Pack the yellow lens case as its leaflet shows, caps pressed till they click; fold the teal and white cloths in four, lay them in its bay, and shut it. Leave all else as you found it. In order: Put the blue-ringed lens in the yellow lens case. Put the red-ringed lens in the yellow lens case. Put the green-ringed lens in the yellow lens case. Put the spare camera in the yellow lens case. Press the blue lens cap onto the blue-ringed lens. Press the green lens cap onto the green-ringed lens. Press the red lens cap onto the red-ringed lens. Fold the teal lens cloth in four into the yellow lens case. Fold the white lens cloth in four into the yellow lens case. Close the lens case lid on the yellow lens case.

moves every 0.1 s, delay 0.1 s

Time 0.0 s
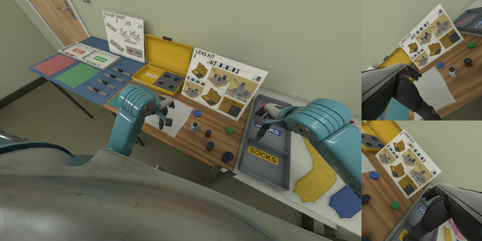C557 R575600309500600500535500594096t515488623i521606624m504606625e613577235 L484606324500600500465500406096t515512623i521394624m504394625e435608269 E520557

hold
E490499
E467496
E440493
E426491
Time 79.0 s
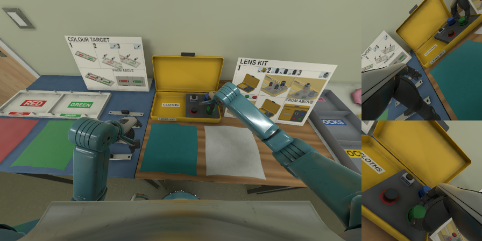C555 R538623356500600501509499600035t516520624i521569625m503571625e585588278 L453610307500600496500496400096t515512623i521394624m504394625e429610238 E500555

R501508499t501528492i499485496m501488496
R501508499t501529491i499485496
hold
hold
R501501500
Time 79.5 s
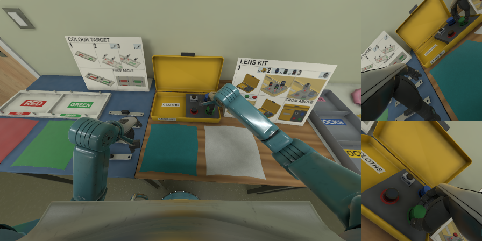C555 R538623357500600501509499600034t516521624i522569625m504571625e585588278 L453610307500600496500496400096t515512623i521394624m504394625e429610238 E500555

R502494499
R505482496
R509470492t501526493i499487496m501488496
R519470481t500520496i499490498m501490497
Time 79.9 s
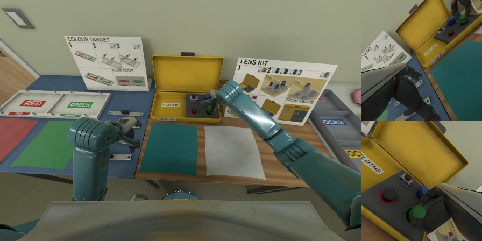C555 R540616355500600501509499600035t516521624i522569625m504572625e587587278 L453610307500600496500496400096t515512623i521394624m504394625e429610238 E500555

R528476470t500518496i499491498m501491497
R531481469499500500500t501521495i499490498m501490497e535492481
R527484473t501523494i499489497
R519489481t502529492i499484496m500487496
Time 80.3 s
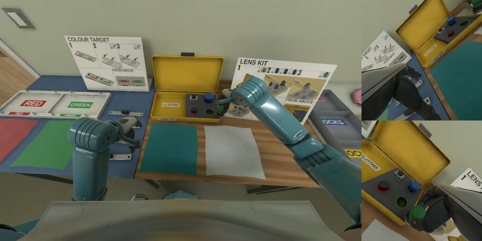C555 R550608344500600501509499600035t515520624i522569625m504572625e597585273 L453609307500600496500496400096t515512623i521394624m504394625e429610238 E500555

R511494488
R505497495
hold
R500500500
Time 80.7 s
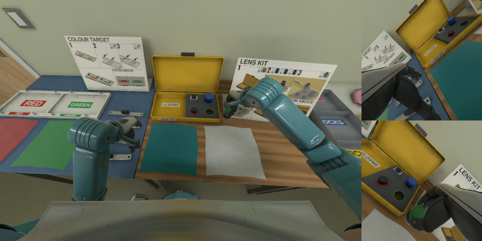C555 R555606340500600500509500600035t515521624i522569625m503572625e604583268 L453610307500600496500496400096t515512623i521394624m504394625e429610238 E500555

Rt502527492i499486496m501488496
R499500501t501525493i499487496
R496500504
R491501508t501524494i499488497
R484502516t502525493
R477503523
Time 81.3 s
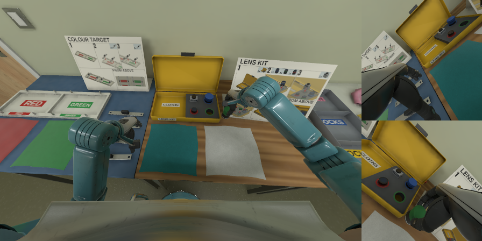C555 R552607342500600500509500600035t515521624i522569625m503572625e599584272 L453610307500600496500496400096t515512623i521394624m504394625e429610238 E500555

R472505527
R472506526
R478508521
R484511515
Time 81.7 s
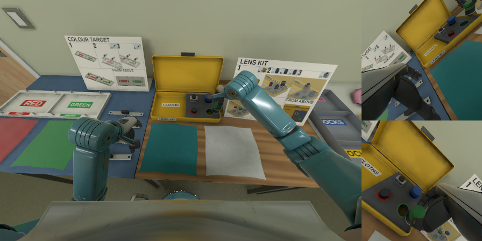C555 R541609353500600499509501600035t516521624i522569625m503572625e588584280 L453610307500600496500496400096t515512623i521394624m504394625e429610238 E500555

R492512508
R497512502
R500508499
hold
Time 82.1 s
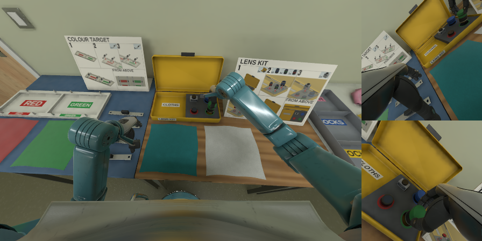C555 R538614356500600500509500600035t516521624i522569625m503572625e585585280 L453610307500600496500496400096t515512623i521394624m504394625e429610238 E500555

hold
hold
R500502500
R500504500
R500505500
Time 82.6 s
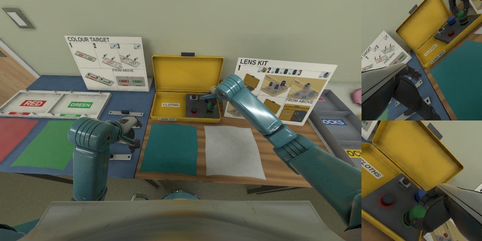C555 R538615356500600500509500600035t516521624i522569625m503572625e585586280 L453610307500600496500496400096t515512623i521394624m504394625e429610238 E500555

R500505500
R500505500
R500505500
R500505500
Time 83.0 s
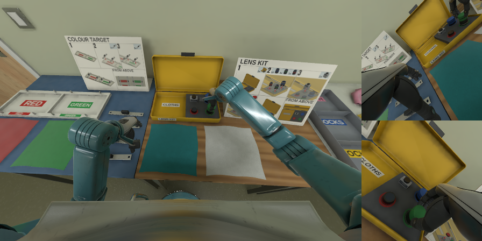C555 R538617356500600500509500600035t516521624i522569625m503572625e585586279 L453610307500600496500496400096t515512623i521394624m504394625e429610238 E500555

R500506499
R500505500
R500505500
R500505500
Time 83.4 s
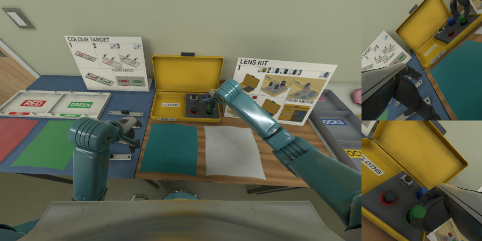C555 R538619356500600500509500600035t516521624i522569625m503572625e585587279 L453610307500600496500496400096t515512623i521394624m504394625e429610238 E500555

R500505500
R500505500
R500505500
R500505500
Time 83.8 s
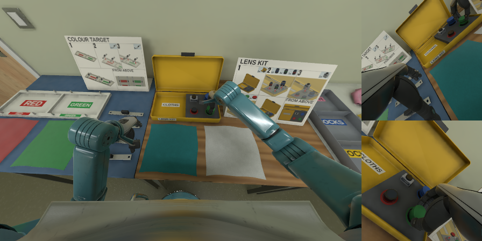C555 R538622356500600500509500600035t516521624i522569625m503572625e585588278 L453610307500600496500496400096t515512623i521394624m504394625e429610238 E500555

R500504500
R500503499
hold
Rt500524493i499487496
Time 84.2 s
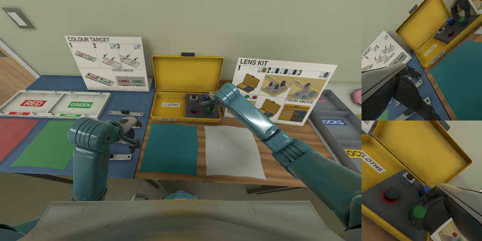C555 R538623356500600500509500600035t516521624i522569625m503572625e585588278 L453610307500600496500496400096t515512623i521394624m504394625e429610238 E500555

hold
R500500500500500500500
hold
hold
hold
R500500500
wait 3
Rt500523494m501489497
Rt500511498i499494499m501495499
Rt500499500i500501500m500499500
Rm500501500
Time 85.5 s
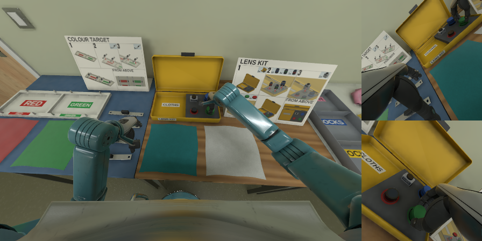C555 R538623356500600501509499600038t516519624i522571625m503573626e585588278 L453610307500600496500496400096t515512623i521394624m504394625e429610238 E500555

Rt500499500i500501500m500502500
Rt500499500i500502500m500502500
Rt500497500i500503500m500503500
Rt500492500i500510500m500508500
Rt500494500m500506500
Ri499506500
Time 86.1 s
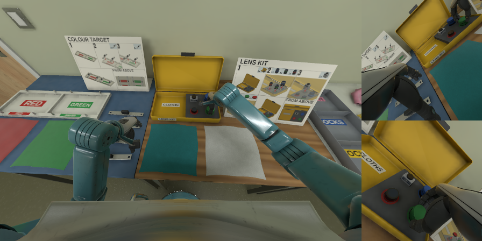C555 R538623356500600500509500600050t516514624i522578625m503580626e585588278 L453610307500600496500496400096t515512623i521394624m504394625e429610238 E500555

Rm501501499
R501498500
R502494498t499500500
R504486496
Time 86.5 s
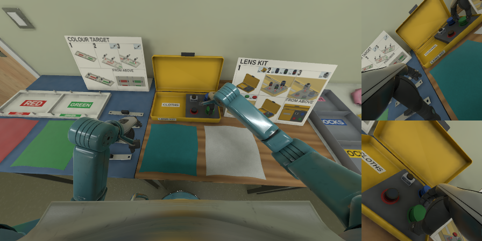C555 R538622356500600500509500600055t516512624i521581625m504581625e585588278 L453610307500600496500496400096t515512623i521394624m504394625e429610238 E500555

R506477494
R514473486
R524476476
R532480469
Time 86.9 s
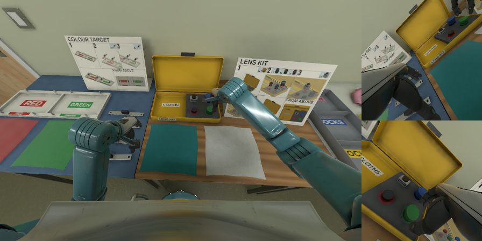C555 R543613351500600501509499600055t515512624i521581625m504582625e592586275 L453610307500600496500496400096t515512623i521394624m504394625e429610238 E500555

R534482466
R535483465
R535483465
R535483465
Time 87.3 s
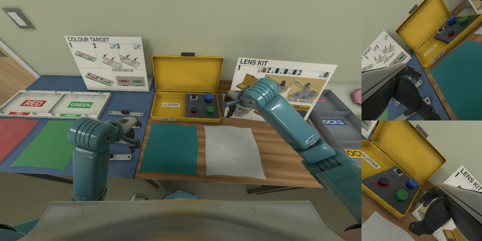C555 R557605337500600501509499600055t515512624i521581625m504582625e607583264 L453610307500600496500496400096t515512623i521394624m504394625e429610238 E500555

R535483465e538476468
R532485468
R527487474
R519491481
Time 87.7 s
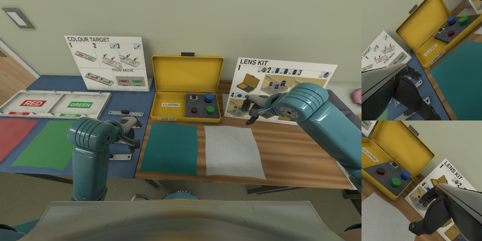C555 R571598323500600501509499600055t515512624i521581625m504582625e622572250 L453609307500600496500496400096t515512623i521394624m504394625e429610238 E500555

R512494487
R507497493
hold
hold
